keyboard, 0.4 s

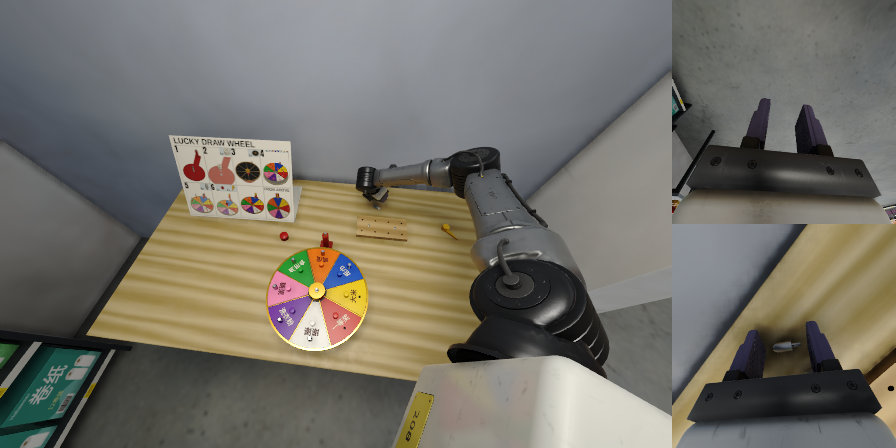R 176 706 616, 40 84 37, 68 0 -73, 52. L -351 549 -232, 0 100 0, 100 0 -6, 34. Base. Head -56 57. Camera 736, 0 83 55, 100 0 0

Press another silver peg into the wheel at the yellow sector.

R> f6 s1
